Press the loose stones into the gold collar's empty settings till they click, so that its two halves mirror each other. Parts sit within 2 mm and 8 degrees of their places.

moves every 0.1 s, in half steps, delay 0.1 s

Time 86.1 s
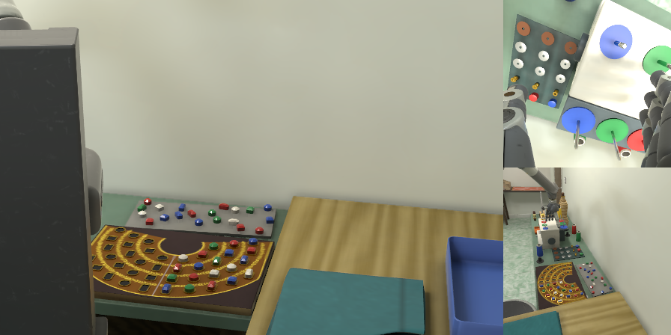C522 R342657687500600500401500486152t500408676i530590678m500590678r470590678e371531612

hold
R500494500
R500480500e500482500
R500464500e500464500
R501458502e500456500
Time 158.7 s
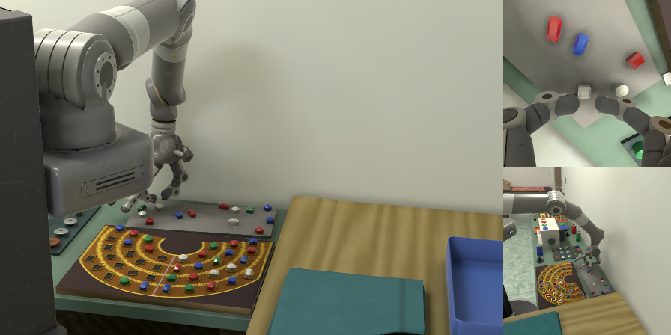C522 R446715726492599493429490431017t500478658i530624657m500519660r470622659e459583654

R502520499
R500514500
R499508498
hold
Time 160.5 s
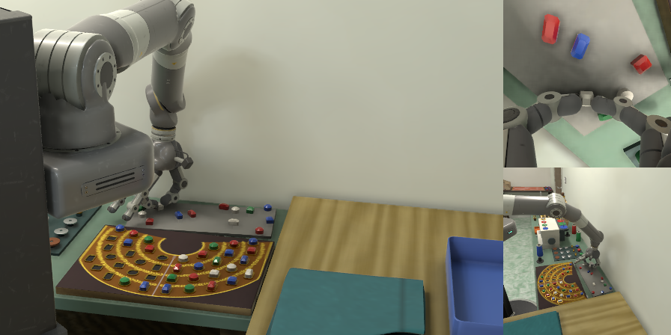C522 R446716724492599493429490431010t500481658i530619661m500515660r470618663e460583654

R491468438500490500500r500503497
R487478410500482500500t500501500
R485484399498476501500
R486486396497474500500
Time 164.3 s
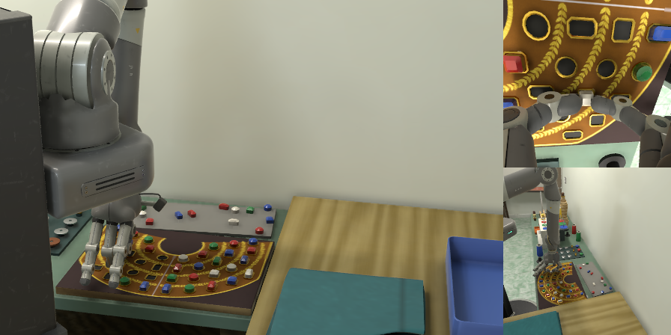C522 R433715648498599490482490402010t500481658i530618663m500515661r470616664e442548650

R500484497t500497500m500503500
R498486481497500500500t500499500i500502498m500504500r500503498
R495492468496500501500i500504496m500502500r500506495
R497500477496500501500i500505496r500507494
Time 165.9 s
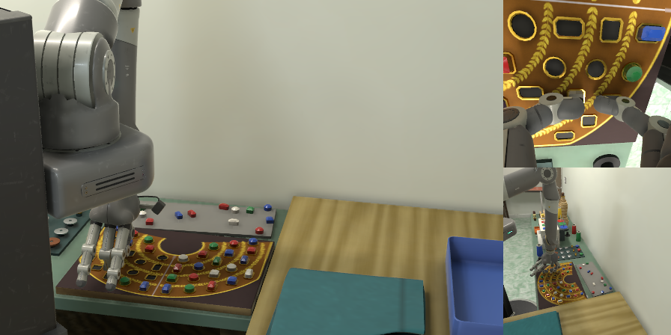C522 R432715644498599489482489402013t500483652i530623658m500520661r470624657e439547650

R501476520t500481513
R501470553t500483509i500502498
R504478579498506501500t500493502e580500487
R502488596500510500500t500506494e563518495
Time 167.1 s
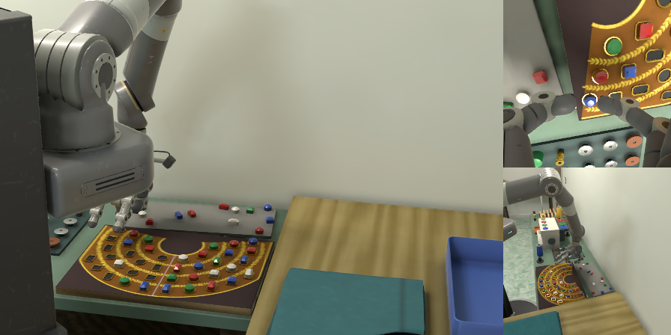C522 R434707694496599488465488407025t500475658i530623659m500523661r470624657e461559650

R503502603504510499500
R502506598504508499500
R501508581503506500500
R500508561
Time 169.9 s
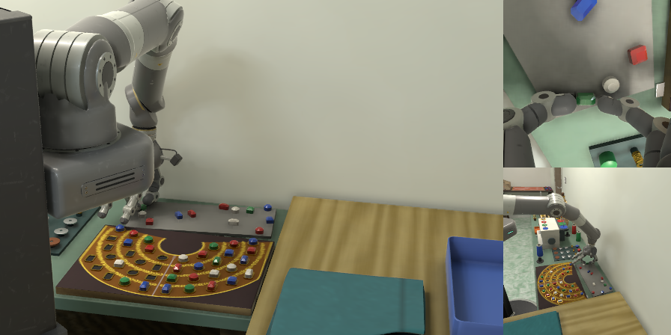C522 R436718725495599490457489410023t500475658i530623659m500522660r470624657e453587656

Rt500504500m500495500
Rt500499499i500502498m500498499r500499501
Ri500501499r500497503
R500498500i500500499r500496504
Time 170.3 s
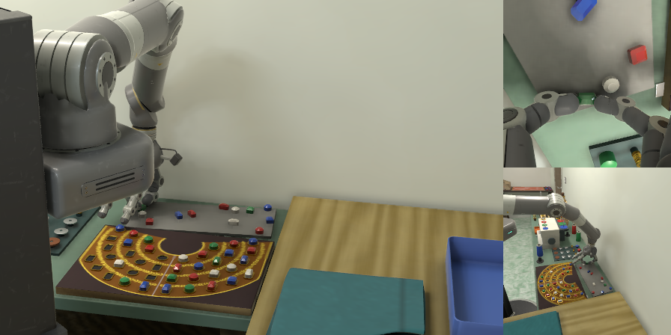C522 R436718725495599490457489410017t500478658i530621660m500518661r470624657e453586656

R500496500t500501500m500498499r500496504
R501484494i500501499
R501468482r500499500
R503464459500498500500
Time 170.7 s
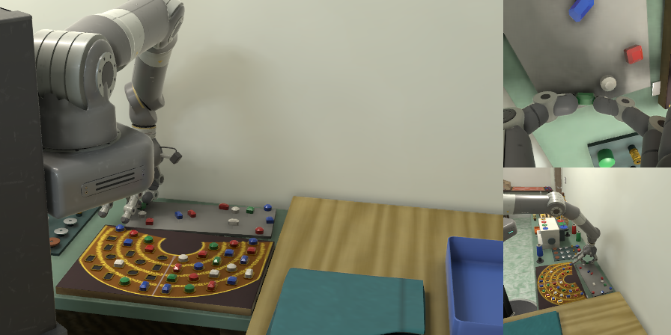C522 R436715724495599491457489410017t500477658i530617664m500518660r470620661e454585656

R504472428500494500500
R504480407500488500500
R505484401500486500500
R504486399498486501500
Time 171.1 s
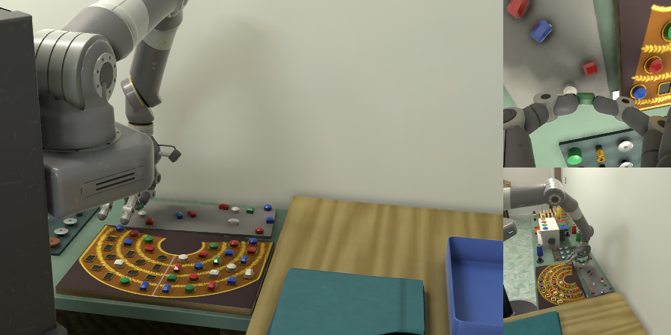C522 R436709705496600491464491407017t500477658i530618663m500518660r470615665e461564651

R504488399497484500500
R505488398497484500500
R504488399497486500500
R505492401497486500500
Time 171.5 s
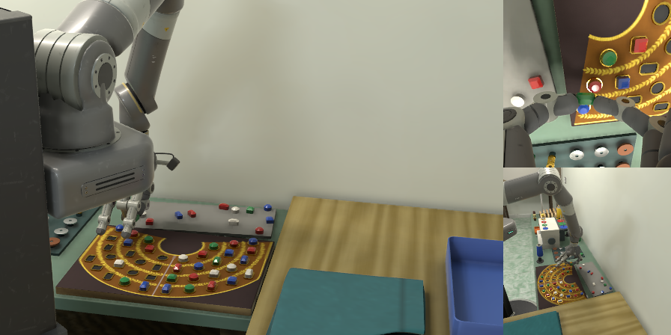C522 R437707682497600491475490404017t500477658i530618663m500518660r470615665e462552647

R504494402498486501500
R502498413498490501500
R505500432
R502502458
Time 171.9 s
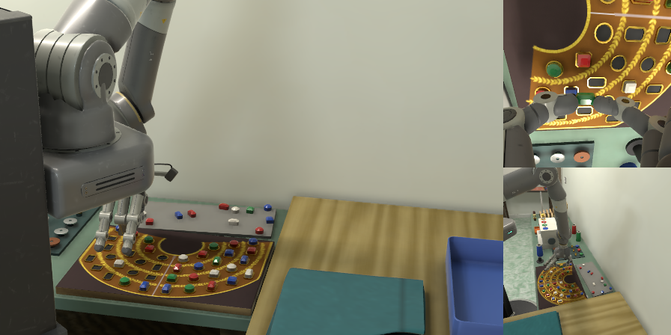C522 R437706665498599490482490402017t500477658i530618663m500518660r470615665e461545644

hold
R500502497
hold
hold
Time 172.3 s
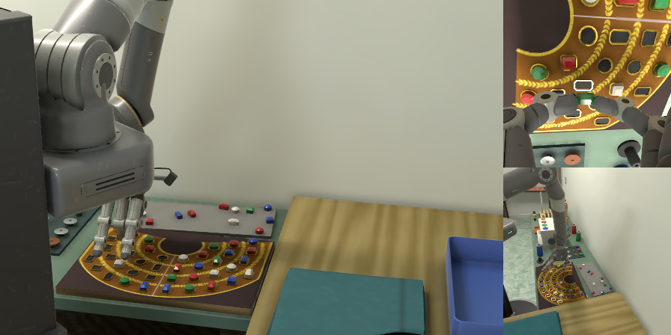C522 R437706661498599490481489402017t500477658i530618663m500518660r470615665e459544644

R502516499500498500500
R502534499500496500500
R502536499
R500528500
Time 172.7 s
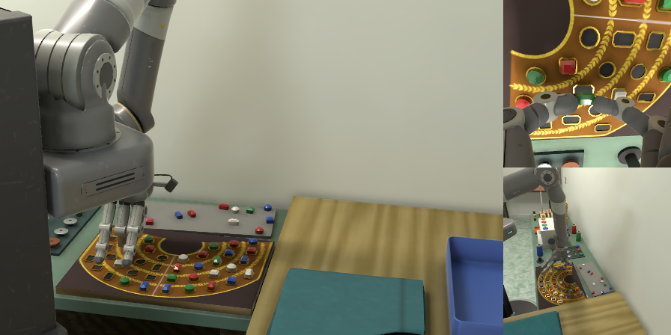C522 R437711661498599489483489402017t500477658i530618663m500518660r470615665e459547646

R500520500
R500516500
hold
hold
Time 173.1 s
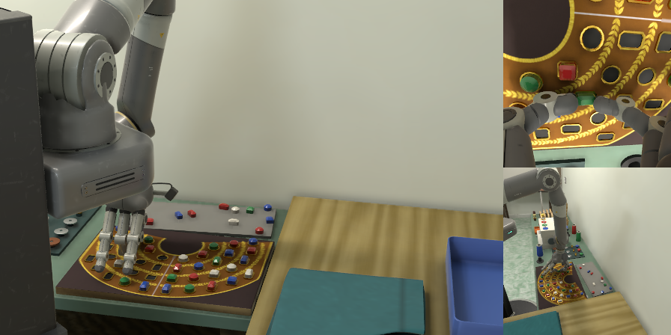C522 R437715661498599489483489402018t500477658i530618663m500518659r470615665e458552648

R500500500i500502498r500505496
R500496500t500501500i500501499m500499500r500502499
R500490500t500499500i500501500m500501500r500501500
R499484496t500497500m500503500
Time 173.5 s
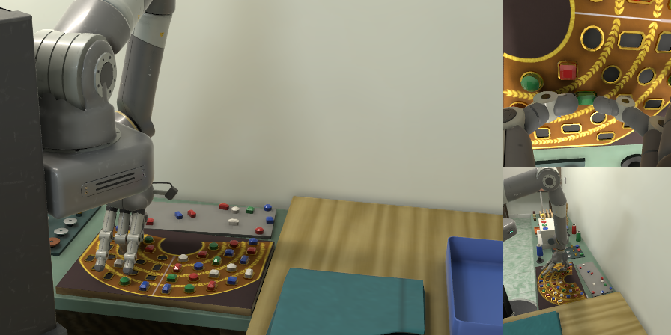C522 R437714661498599490483489402017t500477658i530616665m500517660r470616664e458551648

R497484480497500500500t500498500i500505496m500504500r500503498
R495492465496500501500t500499500i500506495r500506495
R496500473i500506495
R498506488r500506495
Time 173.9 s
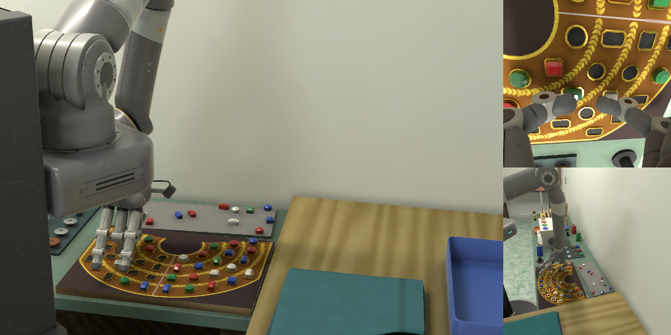C522 R437712656498599488483488402022t500475658i530622660m500521660r470620661e457548647

R497514497t500501500i500503497
R499524498r500503497
R500532497497500500500
R499538493i500503497
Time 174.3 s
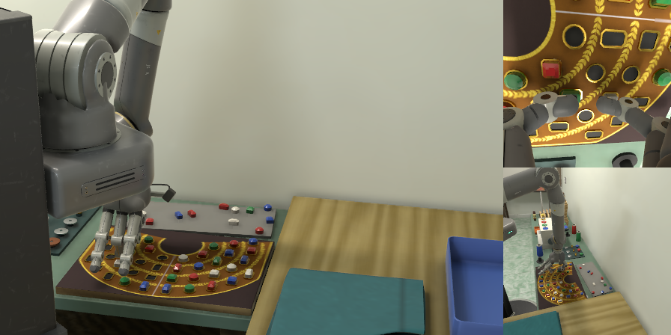C522 R436715657498599489483489402019t500479653i530622660m500521660r470622659e456550648

R498534488t500496505r500503497
R499530486t500494509
Rt500492511
Rt500491512
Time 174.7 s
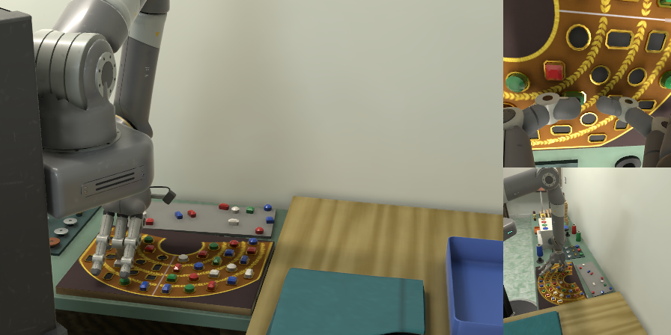C522 R437715658498600490483490402017t500481650i530621660m500521660r470622660e454551649

R499524486t500494511i500503497m500499501r500503497
R499508486t500494508m500497499r500502498e507510502
R500488490t500498506i500499500m500493497r500499500e518494493
R512476508t500503502i500496503m500488495r500496503e544490485
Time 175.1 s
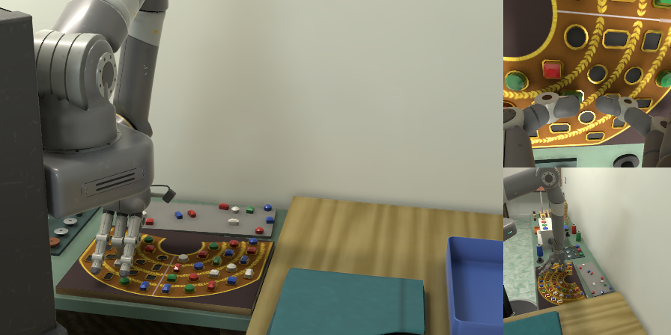C522 R436714656498599489483489402017t500478656i530620661m500519659r470620661e454549648

R530468535497504500500t500499502i500503497m500502501r500503497
R549474558500512500500i500504496r500504496
R559488570503520500500i500507495r500507495
R563496575503526500500t500499501
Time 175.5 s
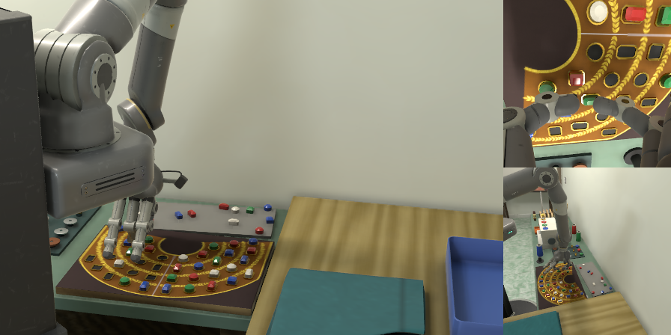C522 R444709665498599489477488403017t500478657i530616664m500519659r470616664e464547644

R563496578504528499500
R563498578506530498500i500505495r500505495
R563498578506530498500i500504496r500504496
R564496577506530498500
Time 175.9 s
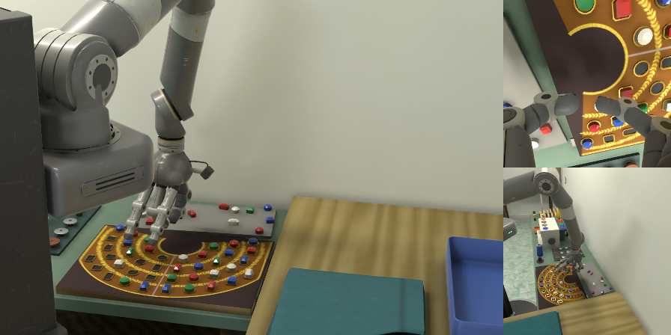C522 R458708682496600492456491410019t500477658i530622659m500520660r470622659e475552642

R564496577506530498500
R563498578505530496500
R561498579506530495500
R563500578506528495500
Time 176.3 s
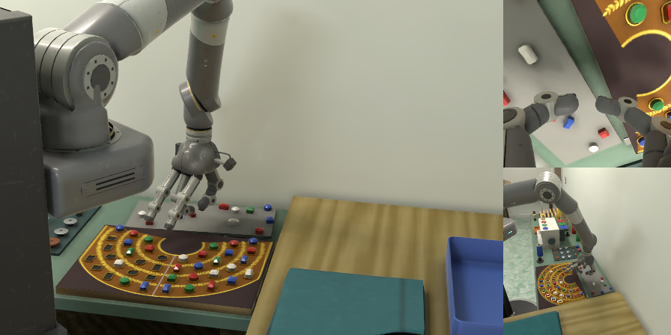C522 R475707702497600497434496425019t500477658i530624657m500520660r470624657e480561642

R561502576505528496500
R561504576505524496500
R559506573505518496500
R548508559503512497500
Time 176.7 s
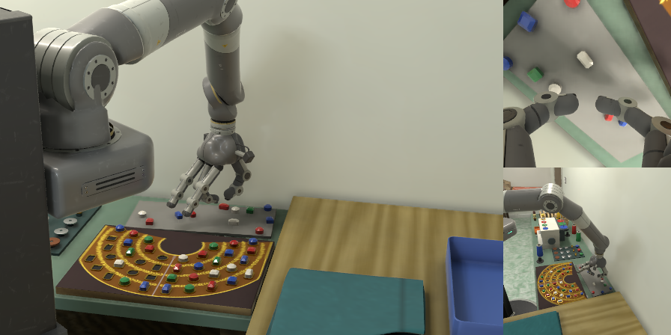C522 R489708718499600499422499438019t500477658i530624657m500520660r470624657e480574645

R535508544
R519504523
hold
hold
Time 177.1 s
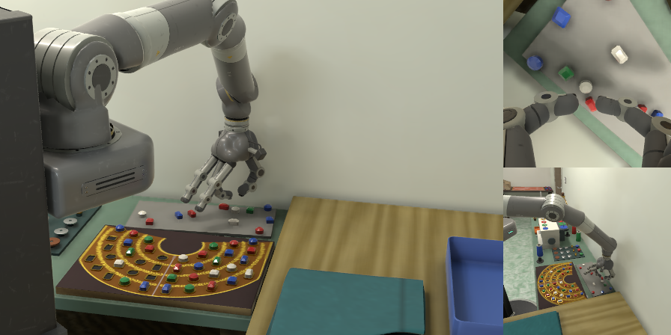C522 R493709724499600500420499439019t500477658i530624657m500520660r470624657e479581646

R500500500
hold
R500502500
R500510500
R500522500
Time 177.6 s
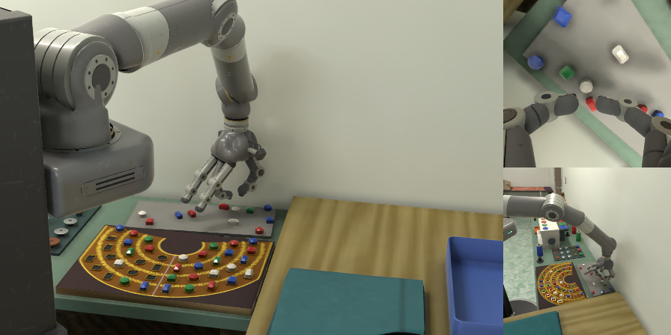C522 R493709724500600500420500439019t500477658i530624657m500520660r470624657e479581646

R500530500
R500530500
R500522500
R499518498
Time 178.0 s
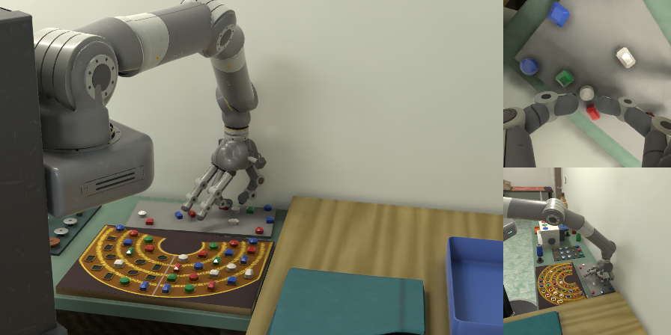C522 R493716724500600500420500439019t500477658i530624657m500520660r470624657e479587647

R500512500
R500510500
hold
hold
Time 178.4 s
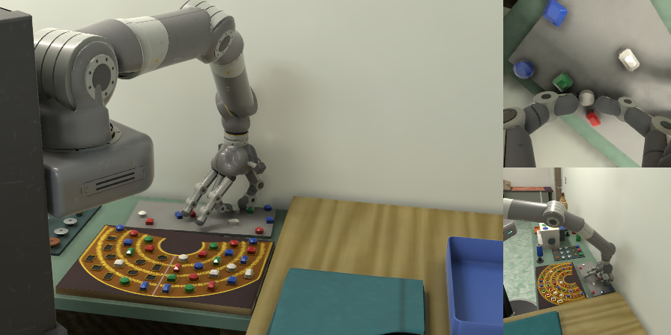C522 R493718724500600500420500439019t500477658i530624657m500520660r470624657e478589647

hold
Rt500505500m500495501
hold
Rt500505500m500495500
Rt500504500m500494500
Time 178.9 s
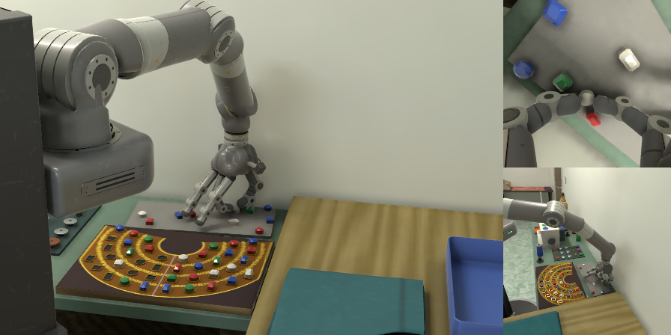C522 R494718724500600500420500439013t500481658i530624657m500517661r470624657e478589647

Rt500500499i500499502m500498499r500499502
Ri500498503r500498503
Ri500496504m500498498r500496504
R502496499m500499499
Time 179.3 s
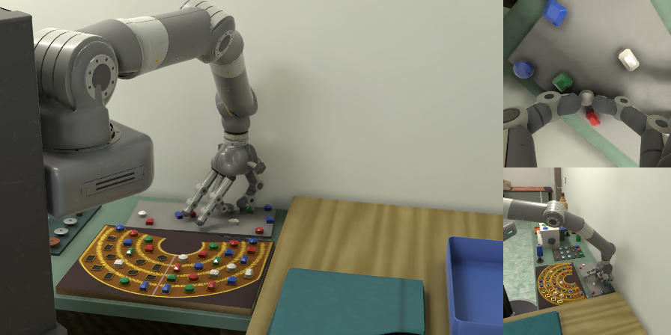C522 R493718724500600500420500439012t500480658i530624658m500516661r470624658e478589647

R494484492
R482470481t500501499i500501499m500498499r500501499
R466466464
R446474443
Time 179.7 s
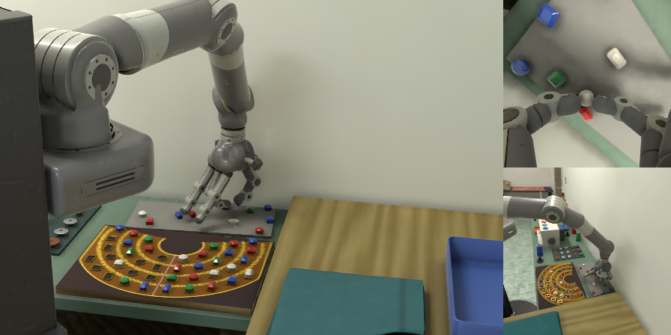C522 R491714721500600501420500439012t500480658i530619662m500516660r470618662e479583646

R432484429
R426488424
R425488422
R423490421
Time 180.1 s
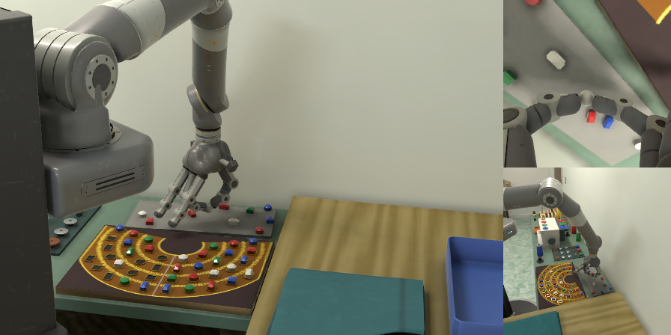C522 R475710706500600501420501439012t500480658i530618663m500516660r470618663e477565644

R425490419
R423490421e446446503
R425490422
R425490422
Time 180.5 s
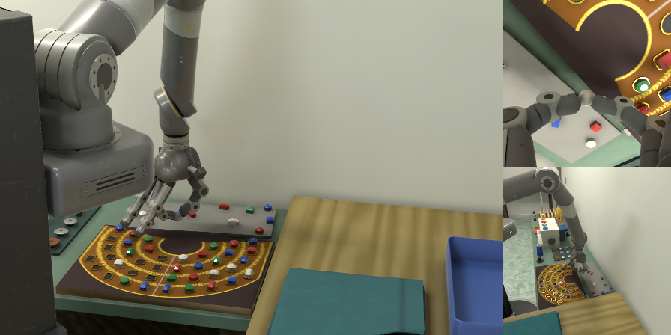C522 R456707687500600501420501440012t500480658i530618663m500516660r470618663e464549645

R426492421
R427494422
R426494424
R425498422497500500500
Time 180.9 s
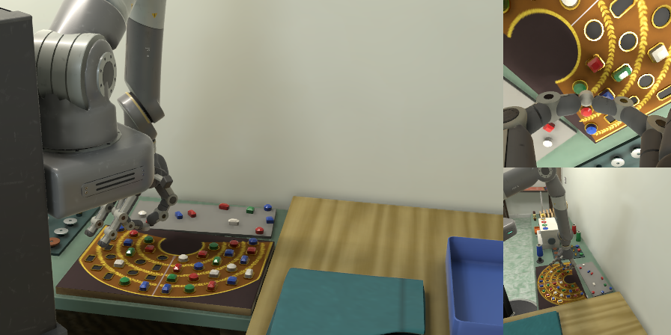C522 R442706672500600501420500440012t500480658i530618663m500516660r470618663e452543646

R431502430
R446502446
R466502464
R485502481
